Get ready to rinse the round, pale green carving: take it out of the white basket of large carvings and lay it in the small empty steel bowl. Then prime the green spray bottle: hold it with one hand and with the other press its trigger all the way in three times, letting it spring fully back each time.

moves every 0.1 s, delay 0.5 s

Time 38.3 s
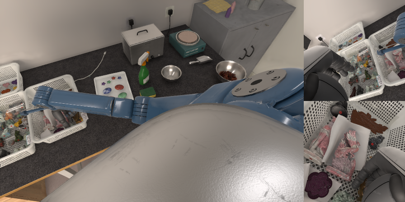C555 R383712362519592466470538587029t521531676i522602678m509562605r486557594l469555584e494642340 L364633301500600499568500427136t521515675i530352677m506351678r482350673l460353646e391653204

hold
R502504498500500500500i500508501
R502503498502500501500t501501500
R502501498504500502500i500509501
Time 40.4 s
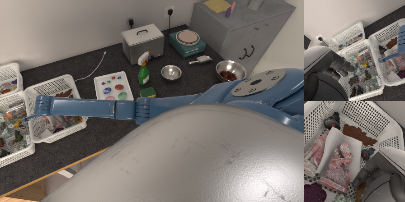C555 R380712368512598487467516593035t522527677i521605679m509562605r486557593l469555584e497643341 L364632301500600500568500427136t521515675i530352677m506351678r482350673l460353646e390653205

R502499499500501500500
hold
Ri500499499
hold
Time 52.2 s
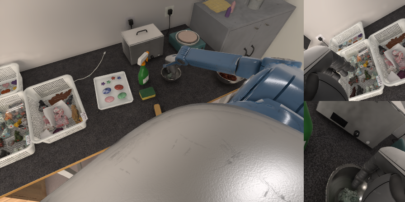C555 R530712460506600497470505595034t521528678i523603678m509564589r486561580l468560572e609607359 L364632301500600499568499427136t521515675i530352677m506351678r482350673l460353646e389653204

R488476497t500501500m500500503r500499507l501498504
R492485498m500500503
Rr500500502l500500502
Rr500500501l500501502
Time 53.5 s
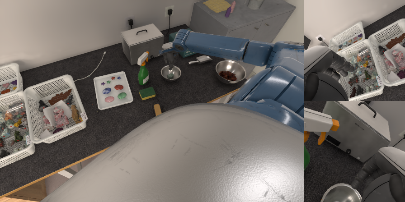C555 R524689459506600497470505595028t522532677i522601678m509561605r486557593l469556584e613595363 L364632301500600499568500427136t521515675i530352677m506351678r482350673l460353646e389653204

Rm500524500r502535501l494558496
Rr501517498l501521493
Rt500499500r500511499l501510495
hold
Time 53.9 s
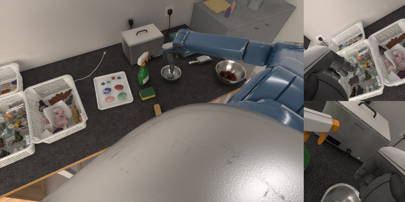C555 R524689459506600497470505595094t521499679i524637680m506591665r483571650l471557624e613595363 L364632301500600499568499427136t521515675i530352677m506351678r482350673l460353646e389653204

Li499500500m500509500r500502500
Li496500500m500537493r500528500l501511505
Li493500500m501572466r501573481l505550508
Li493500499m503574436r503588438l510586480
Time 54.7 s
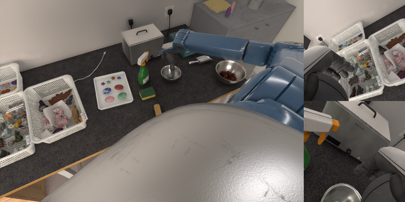C555 R524689459506600497470505595136t522484675i530644678m506649678r482650673l460647646e613595363 L364632301500600499568499427136t521515675i529352677m506364677r482357673l460355647e389653204

Lm500500494r501500497l501500497
Lr500499498l501500498
hold
R500496498500499500500t500507502i500501500m500497500r500497500l500498501 L501500500t500498501i500501500l500499497
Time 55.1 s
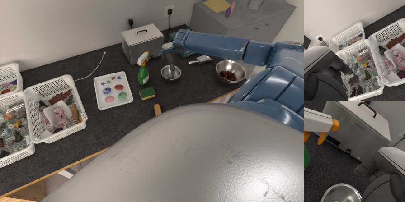C555 R524689459506600497470505595136t522484675i530644678m506649678r482650673l460647646e613595363 L364632301500600499568500427097t521516675i522357678m509437613r485443601l470447599e389653204

R498492498501497499500t500511502i500497500m500494500r500494500l500495503 L505501505501501498500t500494501i500504500
R496485498501495499500t500513501i500493500m500491500r500491500l500493504 L510502512501501496500t500491501i500507500
R492478497502492499500t500512500i500490500m500489500r500490500l500494503 L516504519502501493500t500489501i500506499
R490470497502488499500t500509499i500491499m500489500r500489500l500492504 L522505527503502491500t500489501
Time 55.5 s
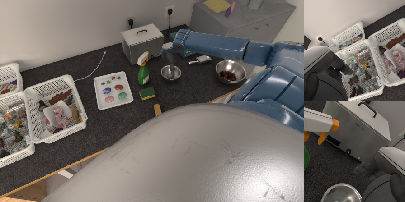C555 R524689459506600497470505595136t522484675i530644678m506649678r482650673l460647646e613595363 L364632301500600499568499427097t521516675i522357678m509438606r486443594l470446587e389653204

R488464496503485499500t500509499i500491499m500489500r500489500l500492503 L528508534504503489500i500505499
R487458496503484498500t500510500i500490500m500489500r500489500l500491504 L531508539505503488500t500496498i500502499e509501523
R486455496503483498500t500510500i500490500m500489500r500490500l500493503 L533509541505503487500t500498499i500503499e499497516
R484454496503482498500t500511500i500489500m500489500r500490500l500492502 L533509540505503487500t500497500e493494511
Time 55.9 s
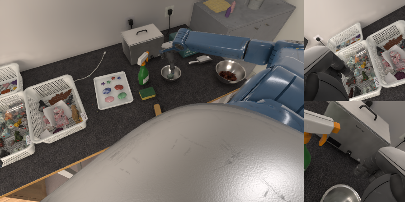C555 R523687459507600498466505594125t522495677i530640679m506643678r483644673l461641649e613594364 L366633304503600500567498426089t521511676i522364680m509438605r486443594l470445585e391654206

R480457496503481498500t500511500i500489500m500489500r500489500l500491501 L533510541506503486500i500503500e492493510
R475461495503481498500t500510500i500489500m500489500r500489500l500491500 L533509541506503486500t500496500i500501500e492494510
R467467495503482499500t500510500i500489500m500489500r500489500l500496498 L533510541506503486500e493494511
R460475494503483499500t500507500i500495500m500495500r500495500l500495499 L534509542506503486500e493493511
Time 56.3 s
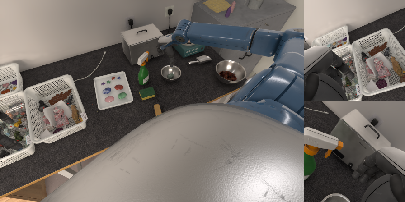C555 R519674458509599503449502586100t522507676i530627678m506629678r483630673l461631654e616584366 L377636317517598504564492424074t522500677i522371678m509438605r486443594l470445585e396655216

R454487494502485499500t500502500i500495500m500495500r500495500l500493499 L534510542506502486500i499500500e493492511
R453495494502488499500t500502500m500496500r500496500l500495500 L534510542506502486500e494492512
R458501494502491499500t499500500i500498500m500499500l500496500 L534511542506502486500e493492512
R467503495502494500500t500499500m500499500r500499500 L534510542507503486500e494492514
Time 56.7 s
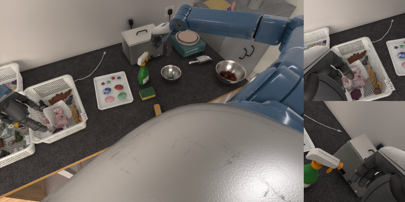C555 R511658458511599511429501570073t522520676i529613678m506615678r483616673l461618656e616577368 L391640334535593508559485420069t522496677i522373678m509438605r486443594l470445585e393652221

R477503496501496500500t500499500r500499500 L534510541507502486500e496492516
R485501497t500505500i500497500m500498500 L534510541506502486500e495490518
R493499498501499501500t500501500i501500500m500499500 L535510541506502486500e490485519
Rt500502500i500499500 L534511542506502486500e488482521
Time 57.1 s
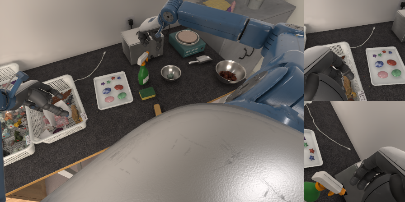C555 R494651456511598516416500554059t522526676i529606678m506607678r483608673l461611655e606588372 L405644352552585511552479417067t522494677i521373678m509438605r486443594l470445585e390649226

Rt500499500i500501500 L533511542506501486500e501489525
R500498498 L532511542506501487500e519498529
L533511542506501487500e532504532
L535511542506501487500
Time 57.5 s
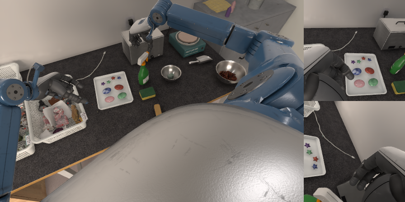C555 R483653455510598518412501548058t521527676i529605678m506606678r483606673l461609655e598595374 L420649369567573513543475413067t522494677i521373678m509438605r486443594l470445585e387645232

L535512542505501486500
L536512542505501486500e529491537
L535512541505501487500e519482539
L532511539505501488500e515476540
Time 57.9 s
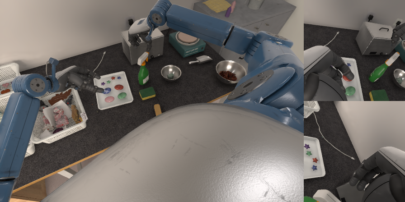C555 R482653455510598519412500548056t521528676i530604678m506605678r483606673l461609655e599595374 L434653387580558514534473410067t522494677i521373678m509438605r486443594l470445585e387640243

L527510534504500490500e518476539
L521508528503499492500e519478534
L515505519502499495500e516482527
L510503511502499497500e511487519
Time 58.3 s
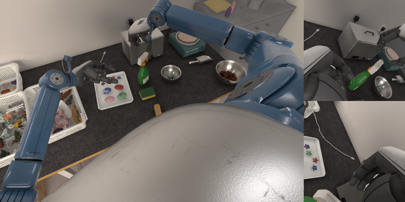C555 R482653455510598519412500548056t521528676i530605678m506605678r483606673l461609655e598595373 L449657404591540513525473407067t522494677i521373678m509438605r486443594l470445585e400639257

L504500505
hold
hold
hold
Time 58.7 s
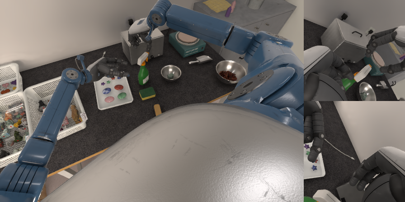C555 R482653455510598519412500548056t521528676i530605678m506605678r483606673l461609655e598595373 L461660419596525511518475405067t522494677i521373678m509438605r486443594l470445585e406630271

hold
L500498498
hold
R501499498 L498497497
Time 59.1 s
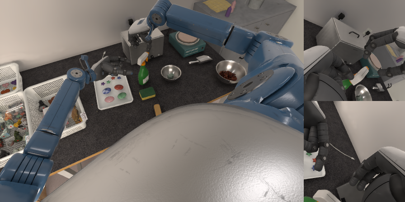C555 R482653454509598519412499548056t521528676i530605678m506605678r483606673l461609655e598595373 L464661422597522512517476405067t522494676i521373678m509438605r486443594l470445585e409627275

hold
hold
hold
R500498499
hold
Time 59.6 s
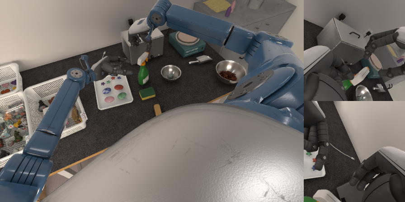C555 R482653455509598518412500548056t521528676i530605678m506605678r483606673l461609655e598595373 L463661422597523513518476405067t522494676i521373678m509438605r486443594l470445585e408627275

R500502497
R500508494500499500500r500499500
R500516491t500503500i500496500m500496500r500495500l500496500
R500521491500499500500t500505500i500495500m500495500r500494500l500495500
R501523492i500495500m500495500r500494500l500495500
R501523495500499500500t500504500i500497500m500496500l500496500
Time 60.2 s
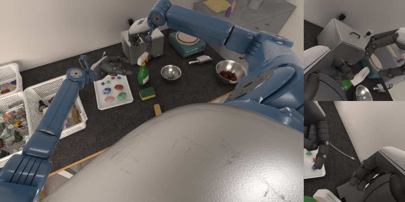C555 R482653455509598518412499548056t521528676i530605678m506605678r483606673l461609655e598595373 L463661422597523513518476405067t522494677i521373678m509438605r486443594l470445585e408628275

R500520497t500502500m500499500
R499518498t501511498i500493499m500497499
R500511498t500501500i500499500m500499500
Rt500507499i500496499m500497500
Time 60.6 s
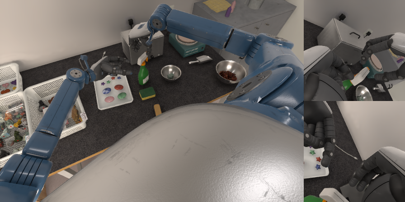C555 R482659452509598518412500547050t521530676i530602678m506602678r483602673l461606655e599597372 L463661422597523513518476405067t522494676i521373678m509438605r486443594l470445585e408627275

Rt499496501i500503501m500500501
R500497499i500501500r500499500 L500498497
Rt500499501i500498501m500498500r500495500l500496500
Rt500504500i500495500m500495500r500494500l500495500
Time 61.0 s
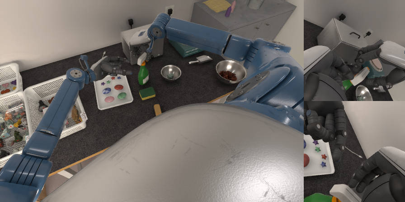C555 R482668451509598518411500546042t522535676i530597678m506599678r483599673l461602655e598600371 L463661422597523513518476405067t522494677i521373678m509438605r486443594l470445585e408627275

Rm500495500r499494500l500495500
Rt500505500i500494500m500495500r499494500l500495500
Rt500504500i500495500m500495500r500494500l500495500
Ri500494500m500495500r500494500l500495500
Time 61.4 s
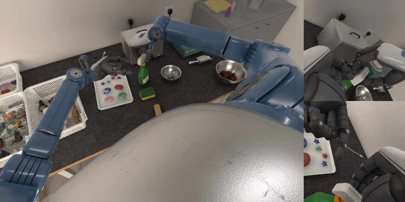C555 R483670451509598518411500546039t521537676i530597678m506597678r483599673l461602655e599600370 L463661422597523513518476405067t522494677i521373678m509438605r486443594l470445585e408628275

Rt500504500i500499500m500495500r500494499l501494500
Rt500504500m500495500r500494499l501494500
Rt500499500m500495500r500494500l500494500
Rt500501499i500497499m500499499r500497500l500495500
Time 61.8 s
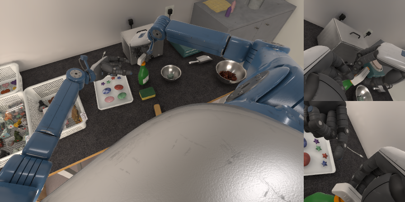C555 R483670451509598518411500546030t522541676i530591678m506592678r482591673l460596655e598600370 L463661422597523513518476405067t522494677i521373678m509438605r486443594l470445585e408628274

Rt501513496i500491497m500498498
Rt502526492i500486496m500496497r500499499
Rt502531490i499484495m500493497r501497499
Rt502529490
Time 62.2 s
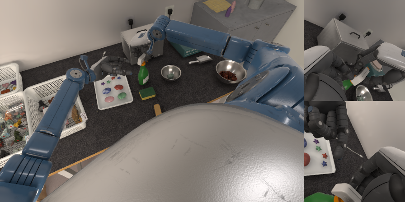C555 R483670451509598518411500546022t522544677i530589679m506586678r482584672l461589655e598600370 L463661422597523513518476405067t522494677i521373678m509438605r486443594l470445585e408628275

Ri499482494l500499500
hold
Rt501527490
Rr500496498
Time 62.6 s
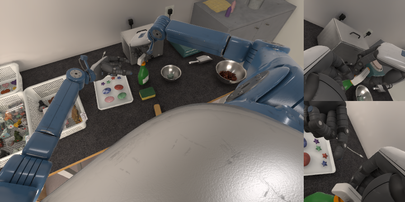C555 R483670451509598518411500546019t522546676i530587678m506585677r482581673l461584655e598600370 L463661422597523513518476405067t522494676i521373678m509438605r486443594l470445585e408628274

hold
hold
hold
hold
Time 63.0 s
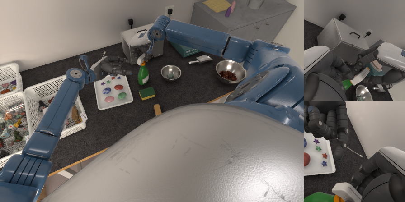C555 R483670451509598518411500546018t522547676i530588678m506585677r483581673l461583655e599600370 L463661422597523513518476405067t522494677i521373678m509438605r486443594l470445585e408628274

R499498498
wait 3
R500492498
R500486498
R500479499
R500477499
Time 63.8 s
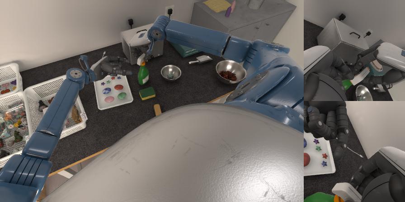C555 R482670451509598518411500546018t522547676i530588678m506585677r482581672l461583655e598601370 L463661422597523513518476405067t522494677i521373678m509438605r486443594l470445585e408628274

R500475498
R500477497
R501478496500498500500
R501482493500496499500
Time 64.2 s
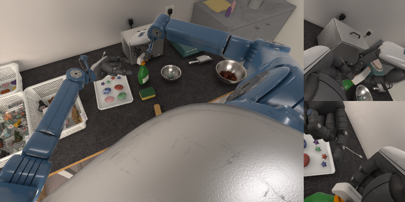C555 R482667451509598518411500546018t522547676i530588678m506585677r482581672l461583655e599600370 L463661422597523513518476405067t522494676i521373678m509438605r486443594l470445585e408628274

R501487489500493500500
R500492484500489500500
R502496480500486500500
R503497477500483500500t500527491
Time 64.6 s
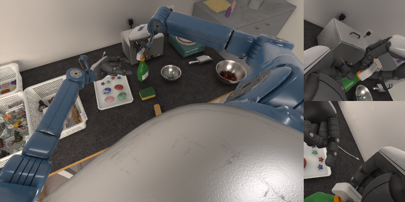C555 R482659451509598518411500546018t522547676i530588678m506585677r482581672l461583655e600597372 L463661422597523513518476405067t522494676i521373678m509438605r486443594l470445585e408628274

R503498475500481500500
R502498474500481500500
R502498474499481500500
R502498474499481500500
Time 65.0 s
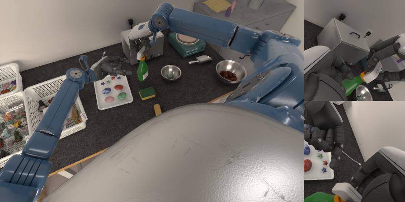C555 R483656447507598520406500535018t522547676i530588678m506585677r482581672l461583655e602593372 L463661422597523513518476405067t522494677i521373678m509438605r486443594l470445585e408628274

R502498475499481500500
R502497476499482500500
R502498478499484500500
R502498481499486500500
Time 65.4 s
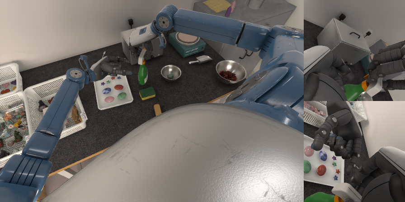C555 R483656438502598522401500510018t522547676i530587678m506585677r482581672l461583655e607587371 L463661422597523513518476405067t522494677i521373678m509438605r486443594l470445585e408628274

R502498486499490500500
R501497490499493500500
hold
hold
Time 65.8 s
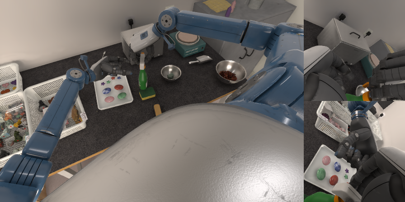C555 R484656429496598521401500484018t522547676i530587678m506585677r482581672l461583655e609585370 L463661422597523513518476405067t522494677i521373678m509438605r486443594l470445585e408628274

hold
hold
L507499499t500499500i501502500e504494508
L516500500500501500500t500494501i501507501m500500499r500500499l500499499e505490512
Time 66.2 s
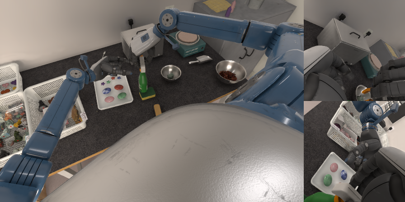C555 R484656424493598520404500471018t522547676i530587678m506585677r482581672l461583655e610584369 L463661422597523513518476405067t522494677i521373678m509438605r486443594l470445585e408628274

L525501501500502500500t499498500i500502500m500500501r500500501l500499500e507487515
L529502501500502500500t500499500m500500501e509486516
L529504500r500500501l501500501e509489515
L525504500500501500500e510490513
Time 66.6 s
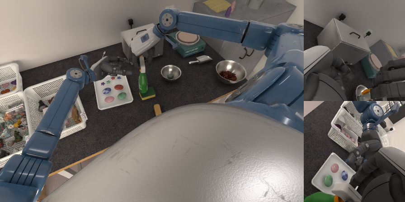C555 R484656424494598520404500471018t522547676i530587678m506585677r482581672l461583655e610585369 L463661422597523513518476405067t522494677i521373678m509438605r486443594l470445585e408628274

Rt499527490m501494498 L521503500m500500499e510491512
L517502499e509491511
L510500499
hold
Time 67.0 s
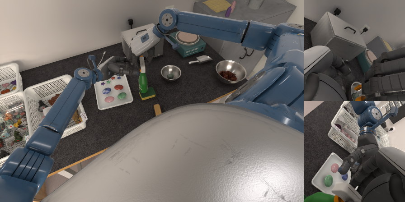C555 R484656424494598520404500471018t522547676i530587678m506585677r482581672l461583655e610585369 L473663423597522510516476404063t521491677i521376678m509438606r486443594l469444584e408625278

hold
Lt500498500i500503500
Lt500495500i500507500
Lt500492500i500510500
